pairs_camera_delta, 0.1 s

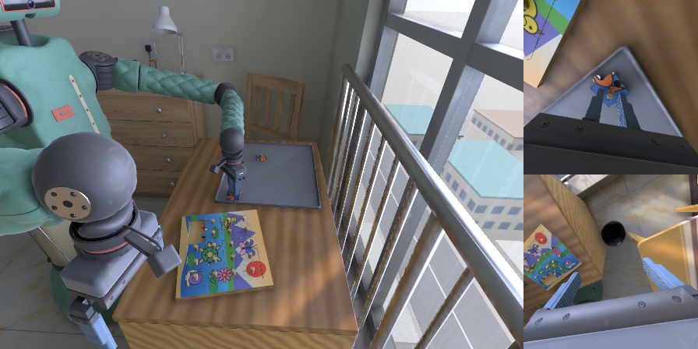R -176 174 407, -2 82 57, -26 54 -80, 110. L -105 57 1103, -2 82 57, -57 -47 67, 25. Base. Camera 702, 2 -83 -56

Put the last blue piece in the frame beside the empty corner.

R: position x=+0 y=+0 z=+0 rotation rx=-0.1 ry=+0.0 rz=+0.0 | L: position x=+0 y=+2 z=+1 grip=-25 | base forward=+0 left=+0 turn_left=+0.0
